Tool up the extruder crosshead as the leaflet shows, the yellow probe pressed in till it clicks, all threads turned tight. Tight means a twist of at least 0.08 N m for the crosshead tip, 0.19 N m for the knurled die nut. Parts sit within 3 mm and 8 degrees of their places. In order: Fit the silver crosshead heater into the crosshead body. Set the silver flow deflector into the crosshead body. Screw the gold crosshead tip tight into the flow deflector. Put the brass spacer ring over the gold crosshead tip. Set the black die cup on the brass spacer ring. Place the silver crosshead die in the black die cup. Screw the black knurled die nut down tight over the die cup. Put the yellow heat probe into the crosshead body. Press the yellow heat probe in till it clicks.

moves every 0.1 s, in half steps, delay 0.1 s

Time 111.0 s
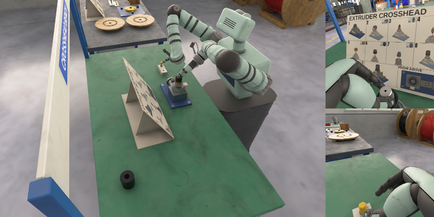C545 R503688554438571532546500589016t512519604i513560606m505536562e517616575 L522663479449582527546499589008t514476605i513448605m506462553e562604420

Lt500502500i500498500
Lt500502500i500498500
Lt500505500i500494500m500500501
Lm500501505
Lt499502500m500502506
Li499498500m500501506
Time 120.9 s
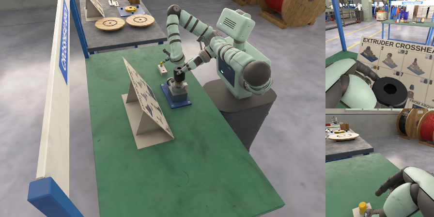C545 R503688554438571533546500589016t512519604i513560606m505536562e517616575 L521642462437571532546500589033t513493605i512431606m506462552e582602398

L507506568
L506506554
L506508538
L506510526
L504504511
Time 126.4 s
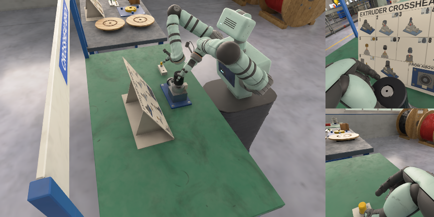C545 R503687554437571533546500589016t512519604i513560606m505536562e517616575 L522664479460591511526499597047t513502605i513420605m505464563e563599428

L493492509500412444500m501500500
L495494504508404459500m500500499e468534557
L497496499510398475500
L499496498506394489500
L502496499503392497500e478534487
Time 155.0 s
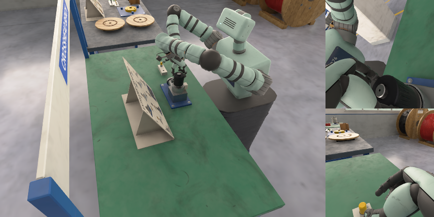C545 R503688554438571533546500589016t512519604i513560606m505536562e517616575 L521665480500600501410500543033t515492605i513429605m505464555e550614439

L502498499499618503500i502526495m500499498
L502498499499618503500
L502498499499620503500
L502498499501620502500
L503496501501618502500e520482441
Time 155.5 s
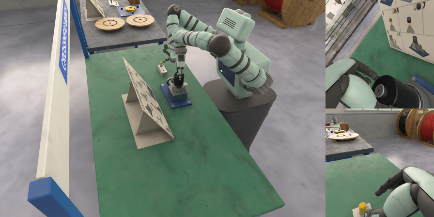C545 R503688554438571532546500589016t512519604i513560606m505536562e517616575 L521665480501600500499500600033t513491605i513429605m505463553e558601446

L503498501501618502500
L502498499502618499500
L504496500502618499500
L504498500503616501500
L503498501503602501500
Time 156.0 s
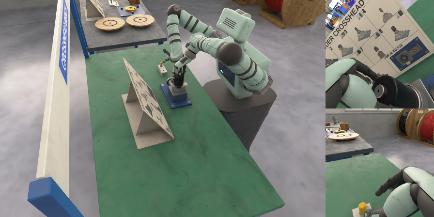C545 R503688554438571532546500589016t513519604i513560606m505536562e517616575 L521665480501600500589500545033t515491605i511429605m505463553e564599426

L503496501500580500500t496476495
L503496503500546500500t491477495
Lt487477496i505527495
hold
Lt485478496
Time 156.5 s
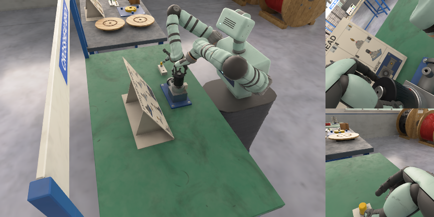C545 R503688554438571532546500589016t512519604i513560606m505536562e517616575 L521665481500600500600500499031t522490605i511429605m505463553e567605410

R502498499 Lt494484498i504521497
R497504503 Lt496494500i502507500
R492512507t500502500i500496500 L503496497t500501500i500499500
R485520512t500504500i500494500 L505486496t499501500i500499500
R482524513t500504500i500494499 L505476492t499502500i500499500
R485518510t500504500i500493499 L505472474500492500500t499502500i500499500
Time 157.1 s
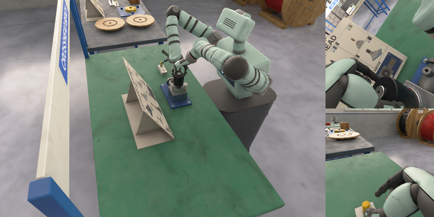C545 R500691556438571533547500589013t513521604i513557606m505536562e516618576 L521664480500600500600500498034t523491605i511427605m505463553e568604410

R490512506t500504500i500494500 L508474454500480500500t499505500i500496500
L510478449500462500500t495511500i501491500m500501504
Rt500504500i501496500 L509478451500446500500t493509500i501494500m500500505
R503498501t500499500i500498500 L510478458500438500500t493505500i502497500m500500505
Rt500504499i501495498 L510480464498434501500m500500505
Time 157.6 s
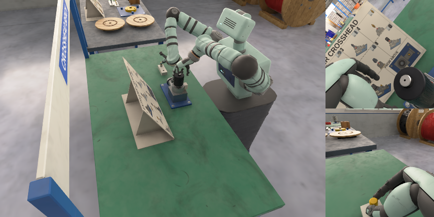C545 R497694557438571533546500589005t513525604i513550606m505536562e515620577 L523658469500600501597500525047t518501605i511419605m505463556e574600407

Rt501508498i502491497m500500498 L509482467498432501500t497500499i501500500m500500504
Rt501511497i502490496m500500497 L507484469497432499500t498500500m500500503
L509484469497432499500m500500502
Rt501511497i501490497m500500497 L509484469498432501500
L509486467501432504500
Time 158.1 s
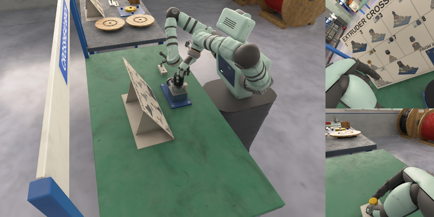C545 R497695557438571532546500589003t513526604i514548605m505536560e515620577 L525654460500600500563500577048t513502605i513419605m505463562e576594415

Rm500500497 L509486467502434506500
L511484466502436512500
L512482463501438519500
Ri501490496m500500497 L514482458499442526500
L514482454497448536500
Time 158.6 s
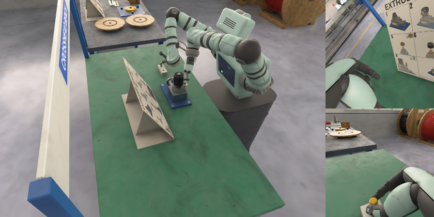C545 R497694557438571532546500589003t513526604i514548606m505536556e515620577 L526650451491600501506500600048t513502605i513419605m505463562e577592417

L515484445493464548500
L515484434489480556500e539510446
Rm500501499 L512490425487490556500
L505496423486498553500
L497504441489500534500
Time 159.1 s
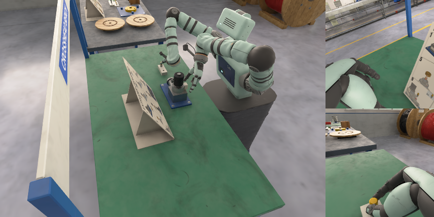C545 R498694557438571532546500589003t513526604i513548605m505537554e515620577 L528646434449585488476499597048t513502605i513419605m505463562e587593405

L492510462495500515500
L493508481498500505500
hold
hold
hold
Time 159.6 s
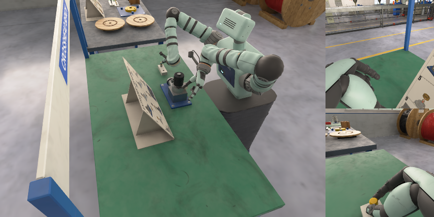C545 R497694557438571532546500589004t513526604i513548605m505537553e515620577 L526648424435574484477500597048t513502605i513419605m505463562e591596398

R502490499
R502482499
R503474501
R504466499
R507458484500498500500
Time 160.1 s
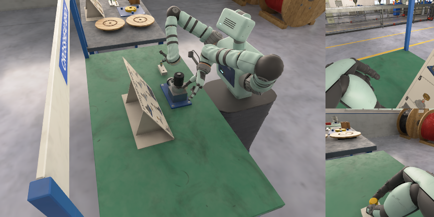C545 R498691557438571532546500589004t513526604i513548605m505537553e517618578 L526648424435575484477500597048t513502605i513419605m505463562e591596399

R512450465500494500500e507478478
R521446438501480502500
R531444413501464502500e512454436
R535450401500452500500e519448426 L504498499
R538460398500442500500
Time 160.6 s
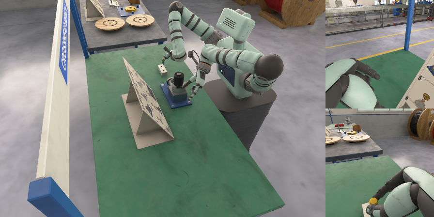C545 R502678544433571522532501595004t513526604i513548605m505537553e520609570 L526648424435575484476500597048t513502605i513419605m505463562e591596399

R538468398500438500500
R534476399500440500500
R531486407500452500500
R526494422499466498500
R520498435497480499500
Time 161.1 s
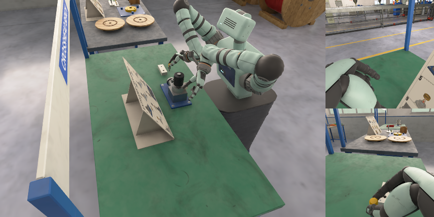C545 R511671515430571487481499598004t513526604i513548605m505537553e525600551 L526648424435575484476500597048t513502605i513419605m505463562e591596399

R519502448498488501500
R515504460
R511504472
R506502487
hold
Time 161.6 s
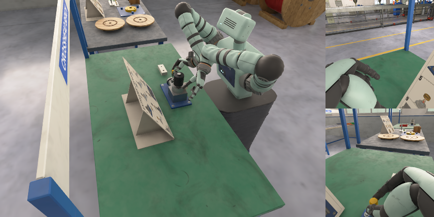C545 R515672501432571479471500596004t513526604i513548605m505537553e526601539 L526648424435575484476500597048t513502605i513419605m505463562e591596399

hold
hold
hold
R503502503499498496500
R504508505498500494500
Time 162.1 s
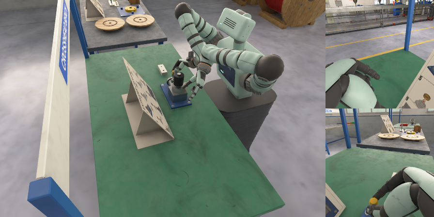C545 R515672501432571479470500596004t513526604i513548605m505537553e526601539 L526648424435575484477500597048t513502605i513419605m505463562e591596399

R502508506
R501506504
R501506502
R503506501
R503506501
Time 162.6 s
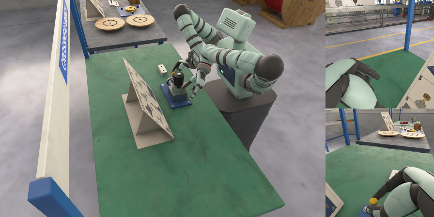C545 R515675501434572478470502595004t513526604i513548605m505537553e525603539 L526648424435575484477500597048t513502605i513419605m505463562e591596399

R501506502
R501504502
hold
hold
Rt502513496i502489496
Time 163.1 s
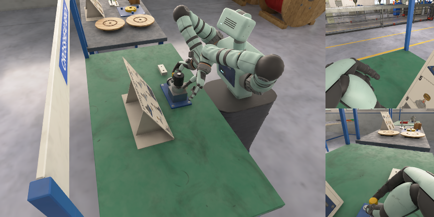C545 R515677501434572478470502596004t513526604i513548605m505537553e524604538 L526648424435575484477500597048t513502605i513419605m505463562e591596399

Rt502517494i503485494
R501502502t502518494
R501506502i502484493
R503508501
R501508502
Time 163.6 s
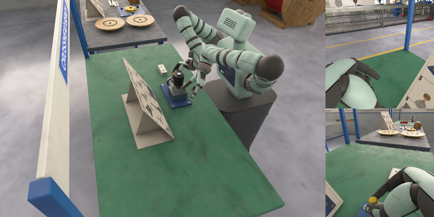C545 R515678501434572478470502596003t514527604i513548605m505537553e524604538 L526648424435575484477500597048t513502605i513419605m505463562e591596399

R501504502
hold
R501496502e493508505
R501494502e494504507
R500494500
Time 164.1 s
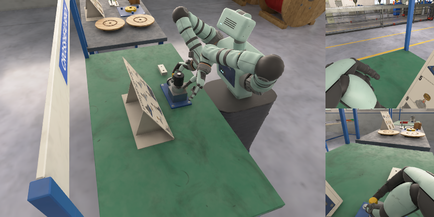C545 R515678501434572478471502596003t514527604i514547605m505537553e523605538 L526648424435575484477500597048t513502605i513419605m505463562e591596399

hold
hold
Rt501514495i502488495
Rt501505499i501496499
Rt500499500i500501500
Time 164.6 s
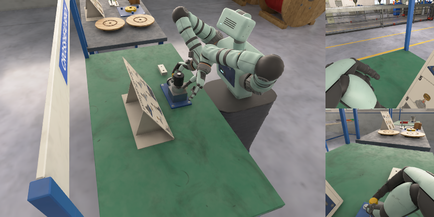C545 R515678501434572478470502596003t513527604i513548605m505537553e523605538 L526648424435575484477500597048t513502605i513419605m505463562e591596399

Rt500498500i500501500
Ri500501500
Rt501498500i500502500
Rt501496500i500506500m500500501
Rt500497500i499505500m500499504
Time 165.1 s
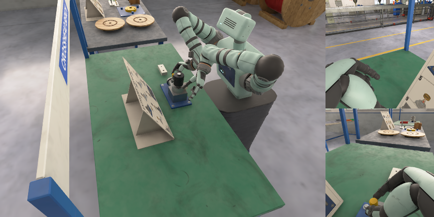C545 R515678501434572478470502596008t513524605i513551606m505537553e523605538 L526648424435575484477500597048t513502605i513419605m505463562e591596399

Rt499499500i499504500
Rm500499506
R503496503
R503484503m500500504
R503474501
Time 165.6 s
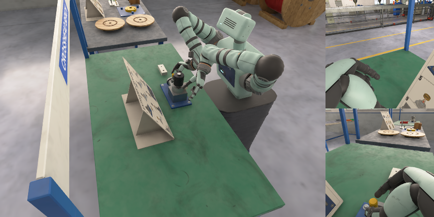C545 R515677501434572478470502595012t513522605i513556606m505536560e523605538 L526648424435575484477500597048t513502605i513419605m505463562e591596399

R501474497503500490500m500500502
R502478493506498483500m500501501
R502484489508498477500m500501501
R503490486510500477500
R503494486507500480500
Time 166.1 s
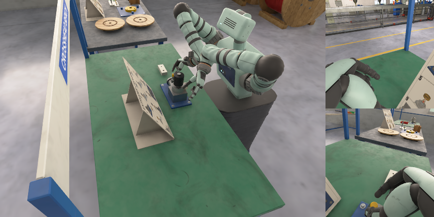C545 R516672499445582482470501595012t513522605i513556606m506537562e525602542 L526648424435575484477500597048t513502605i513419605m505463562e591596399

R505498485505500485500
hold
hold
hold
hold
hold
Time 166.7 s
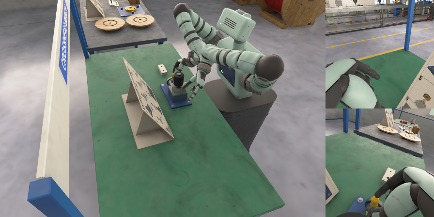C545 R516672497452587485470500595012t513522605i513556606m506537562e525602541 L526648424435575484477500597048t513502605i513419605m505463562e591596399

R501500502
R499504503
R499506503
R501506504
R501506504
R501506502
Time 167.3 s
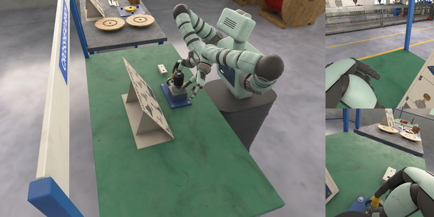C545 R516674497452587485470500595012t513522605i513556606m506537562e524603540 L526648424435575484477500597048t513502605i513419605m505463562e591596399

R501510502i500501500
R499510503
R497512503
R497514503i499504501
R498514501i498504501
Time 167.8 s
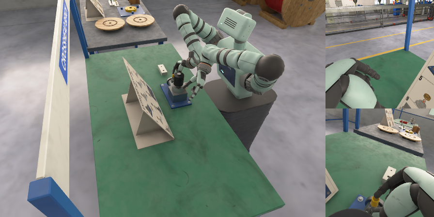C545 R516675497452586485470500595011t513522605i514553604m506537562e523604540 L526648424435575484477500597048t513502605i513419605m505463562e591596399

R498514501i498505501
R499512503
R497514503i498505501
R496514501i497505502
Ri497506502
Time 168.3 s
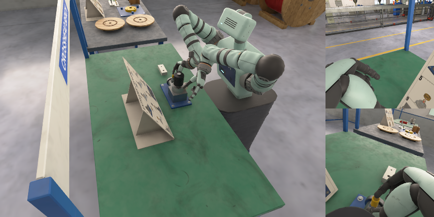C545 R516676498452586485470500595011t513522605i514554604m506537562e523605540 L526648424435574484477500597048t513502605i513419605m505463562e591596399

Ri497507502
hold
R496510501i497508502
R498492501
R503466503t500498500i497512502
R526438512t500492500i498513500
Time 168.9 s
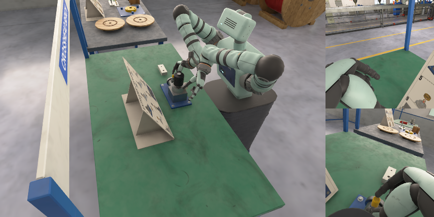C545 R516675497452587485470500595014t513522605i512560606m506537562e523604540 L526648424435575484477500597048t513502605i513419605m505463562e591596399

R553422520t500491500i501506499
R567422524i502501499
R565428520i502498499
R547444516t500499500
R528464511
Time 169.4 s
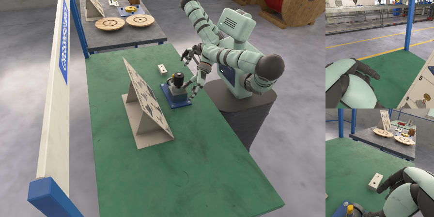C545 R530656502452586484470501595026t513513605i513566606m506537562e534592547 L527647424435574484477500597048t513502605i513419605m505463562e591596399

R513480506
R505492502
hold
hold
hold
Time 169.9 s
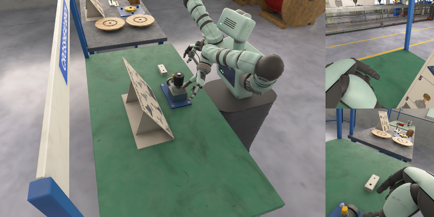C545 R532652503452587485470500595026t513513605i513566605m506537562e537589549 L526648424435575484477500597048t513502605i513419605m505463562e591596399

hold
hold
hold
hold
hold
